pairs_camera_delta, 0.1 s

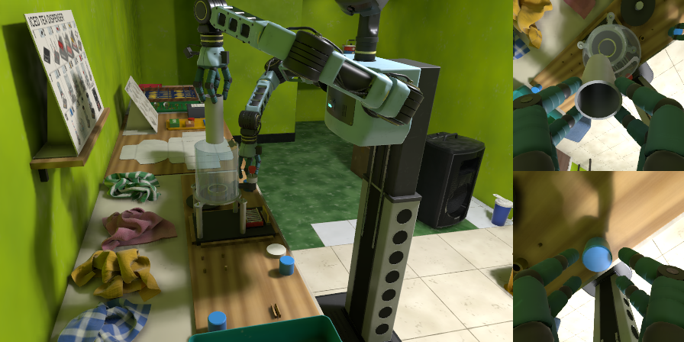R -32 11 1527, -2 92 40, 46 -34 82, 41, tips 18 -28 131, 19 29 131, -19 29 131, -19 -29 131. L -119 -209 1072, -1 92 40, 46 -35 82, 33, tips 19 24 130, 19 -25 131, -19 -24 130, -19 25 131. Base. Camera 1484, 2 -92 -40

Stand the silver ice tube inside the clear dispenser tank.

R: position x=+0 y=+0 z=+0 grip=+1 thumb thumb_x=+0 thumb_y=+0 thumb_z=+0 index index_x=+0 index_y=+0 index_z=+0 middle middle_x=+0 middle_y=+0 middle_z=+0 ring ring_x=+0 ring_y=+0 ring_z=+0 | L: position x=+0 y=+42 z=+51 rotation rx=+0.2 ry=-0.2 rz=+0.3 grip=-15 thumb thumb_x=-1 thumb_y=-13 thumb_z=-4 index index_x=+0 index_y=+23 index_z=-8 middle middle_x=+0 middle_y=+22 middle_z=-7 ring ring_x=+0 ring_y=-22 ring_z=-8 | base forward=+0 left=+0 turn_left=+0.0
